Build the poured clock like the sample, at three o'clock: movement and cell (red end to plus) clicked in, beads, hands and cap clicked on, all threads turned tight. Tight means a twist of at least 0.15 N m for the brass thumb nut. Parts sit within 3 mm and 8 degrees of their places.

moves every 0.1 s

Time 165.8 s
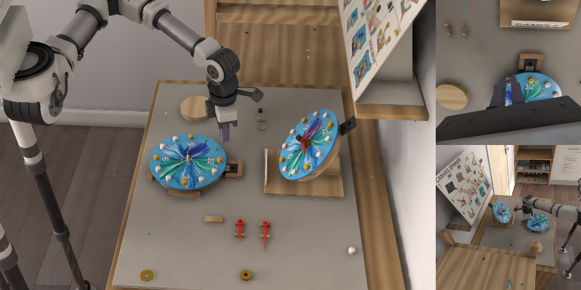C544 R499752518501600500519500402013e428674570

R466509512e467504511
R480511507
R492508503
hold
hold
hold
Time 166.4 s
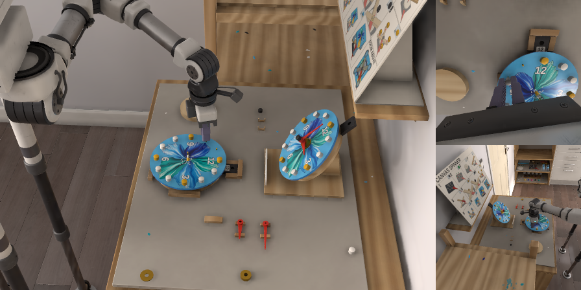C544 R489756521500600500518500402013e418675573

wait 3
R501502500
R501504501
R500506501
R500506501
R500506500
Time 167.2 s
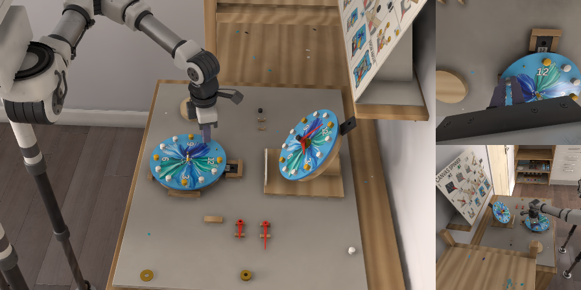C544 R489758522500600500518500402013e419676573

R500506499
R500508500
R500508500
hold
hold
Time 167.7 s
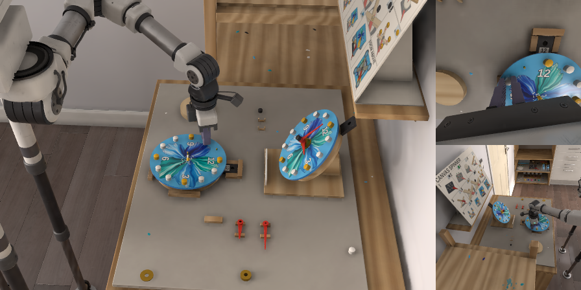C544 R489759522500600500518500402013e419677573

R500504500
R500501500
R500499500
R500497500
hold
hold
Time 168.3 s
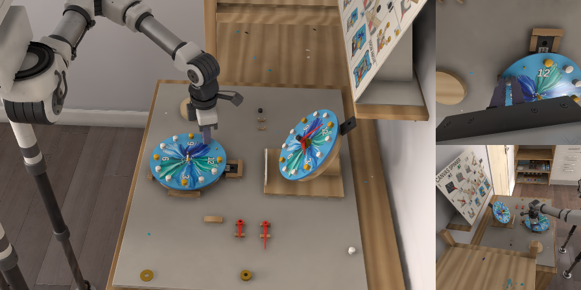C544 R489759522500600500518500402013e419677573

hold
hold
hold
R500501500
R500502500500500500512
R500502500
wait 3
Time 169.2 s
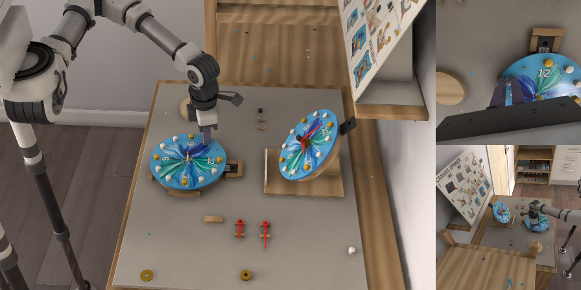C544 R489759522500600500518500402013e419677573

hold
hold
hold
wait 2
R501491499
R503483496500501500500
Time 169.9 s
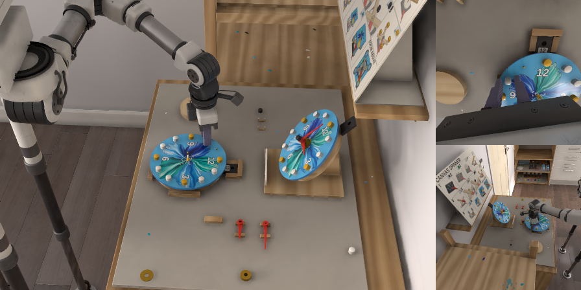C544 R490757521500600500518500402025e419676573

R511479485499504499500
R521482472499506499500
R529488462499508498500
R533494457499510498500
R534497455499510498500
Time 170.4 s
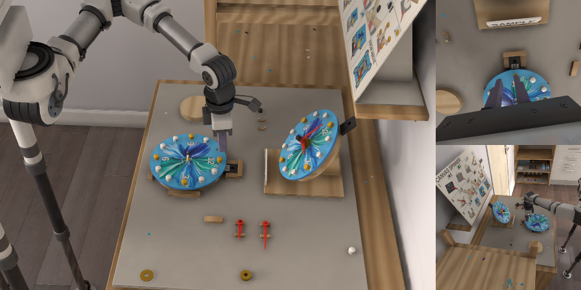C544 R502751505502600498505498400025e433674568

R534499454499510498500
R534500454499510498500
R535500454499511497500
R535500455499511497500
R534500455499511497500
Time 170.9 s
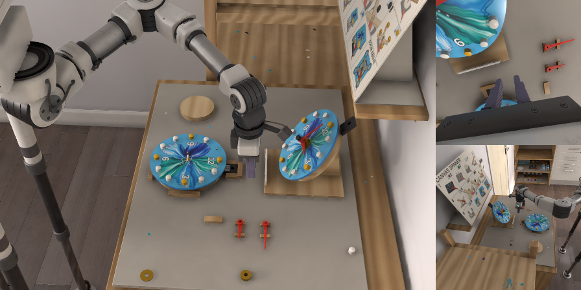C544 R520751483505600496487497401025e457677554

R534500455499510497500
R535499455499510497500
R536500455499510497500
R537500456499511497500
R539500458499511497500
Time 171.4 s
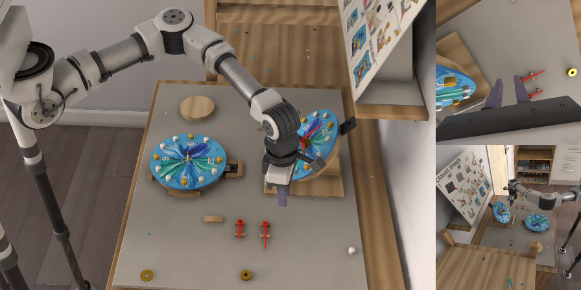C544 R538751460509599494469497405025e474681535

R540499461500511497500
R543500463500510497500
R545500466500510496500
R548501471499510496500
R549503476500510496500
